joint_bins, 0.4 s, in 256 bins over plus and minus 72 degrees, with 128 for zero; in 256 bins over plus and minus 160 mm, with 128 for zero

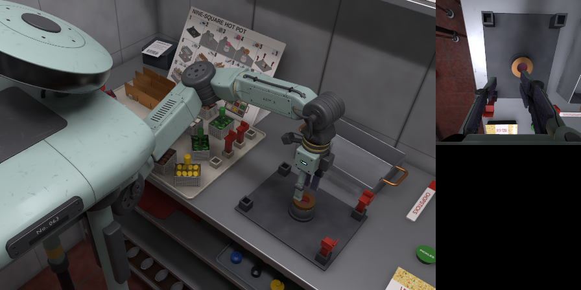R joints -10 106 73 102 -109 -103 -6, 565 -327 151, 1 -1 -100, 100 -2 1, 46. Torso joints 618. Base. Camera -165 -603 945, 59 45 -66, 64 -77 4

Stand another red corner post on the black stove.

98 128 126 134 126 128 152 98 128 128 128 128
